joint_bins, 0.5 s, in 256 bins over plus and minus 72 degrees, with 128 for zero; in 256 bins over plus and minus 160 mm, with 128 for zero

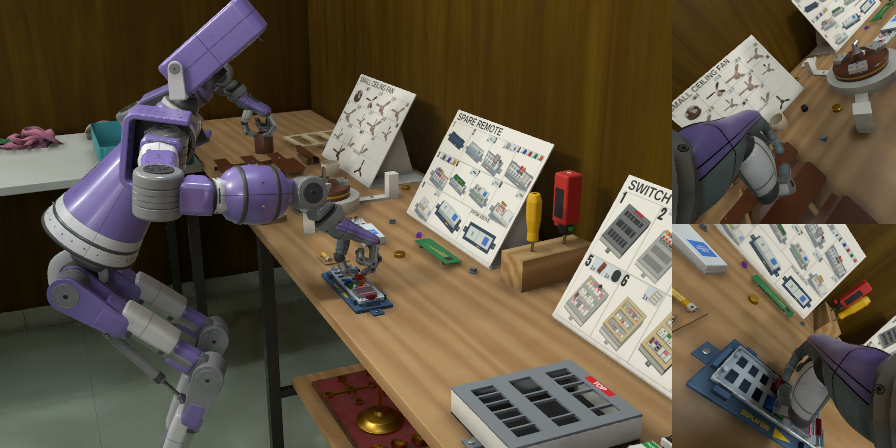R joints 114 91 -87 110 72 -47 8, 497 -432 27, 5 -17 -98, 97 25 0, 1, tips 18 35 106, 20 57 109, 7 44 63, -10 43 56. L joints 146 129 -85 133 96 -78 -1, 291 438 128, 0 0 -100, -100 9 0, 7, tips 17 -31 106, 18 -63 108, 6 -43 74, -10 -41 66. Torso joints 293. Base. Camera 328 -1964 696, 7 94 -34, 100 -9 -3

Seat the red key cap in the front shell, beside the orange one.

127 128 127 128 127 129 128 0 128 128 128 128 128 128 128 128 128 128 128 128 128 128 128 128 128 128 128 19 128 128 128 128 128 128 128 128 128 128 128 128 128 128 128 128
